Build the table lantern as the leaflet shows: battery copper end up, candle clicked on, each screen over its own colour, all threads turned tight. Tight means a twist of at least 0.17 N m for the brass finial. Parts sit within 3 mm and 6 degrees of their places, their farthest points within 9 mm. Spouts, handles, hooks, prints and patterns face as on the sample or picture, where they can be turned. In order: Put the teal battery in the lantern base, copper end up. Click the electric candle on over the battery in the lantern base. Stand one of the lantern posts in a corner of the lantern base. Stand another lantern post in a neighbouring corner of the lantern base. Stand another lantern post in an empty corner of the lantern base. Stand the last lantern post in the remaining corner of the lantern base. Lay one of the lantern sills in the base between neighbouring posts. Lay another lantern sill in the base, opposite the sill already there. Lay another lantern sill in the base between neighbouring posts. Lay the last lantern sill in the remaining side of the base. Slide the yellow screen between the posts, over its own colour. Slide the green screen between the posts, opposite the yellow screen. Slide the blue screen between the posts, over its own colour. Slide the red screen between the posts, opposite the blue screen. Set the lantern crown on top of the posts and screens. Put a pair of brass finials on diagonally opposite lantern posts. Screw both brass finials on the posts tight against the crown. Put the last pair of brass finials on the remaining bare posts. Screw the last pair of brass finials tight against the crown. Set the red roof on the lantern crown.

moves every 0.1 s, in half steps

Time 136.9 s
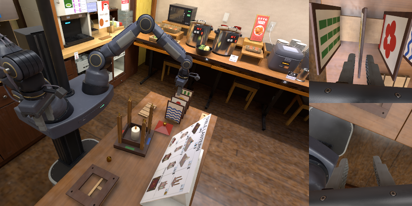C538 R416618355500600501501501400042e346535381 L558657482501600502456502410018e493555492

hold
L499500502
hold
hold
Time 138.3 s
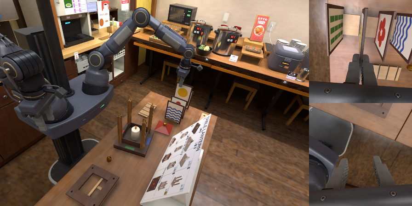C538 R416618355500600500501500400042e346535381 L556637481501600502458502409004e486548493

L471390483500494500500
L461396476500494500500
L448402470498494501500
L439416466498494501500
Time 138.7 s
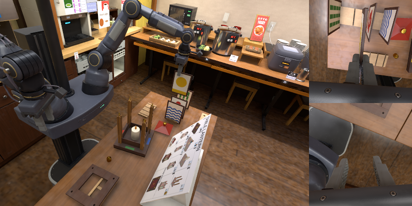C538 R416618355500600501501501400042e346535380 L548616476501600501462501407004e475540494

L429424459
L420436454500496500500
L414446452500494500500
L411454449499494502500
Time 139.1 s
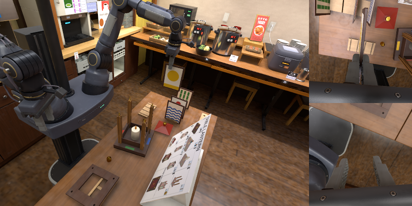C538 R416618355500600501501501400042e346535380 L530603466501600501466501406004e461533497

L411462449499494502500
L409468447499494502500
L405472446499494502500
L403474445498496501500
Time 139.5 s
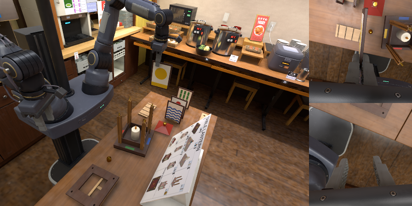C538 R416618355500600501501501400042e346535380 L511596455500600501470501405004e451530502

L403478445498496501500
L407484446499494502500
L409490447500494500500
L424494455
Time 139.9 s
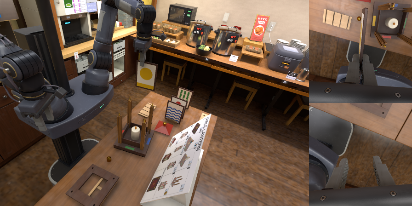C538 R416618355500600501501501400042e346535380 L492593443501600501473501404004e445530506

L444496469498498501500
L466498482499498502500
hold
L498500499
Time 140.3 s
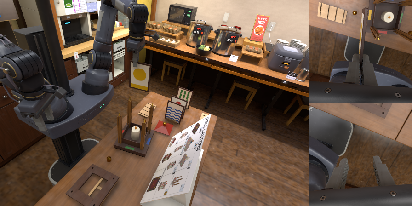C538 R416618355500600501501501400042e346535380 L486593440500600500474501403004e444530506

hold
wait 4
L501500502
hold
hold
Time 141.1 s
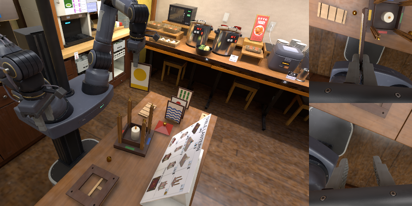C538 R416618355500600501501501400042e346535380 L486593440500600500474500403004e444530506

hold
L502502486
L507504469
L513508449500502500500
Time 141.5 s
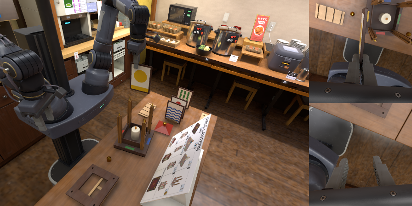C538 R416618355500600500501500400042e346535380 L487594436500600500474500403004e446530503

L516510438
L517512442
L513512454498502499500
L508514473
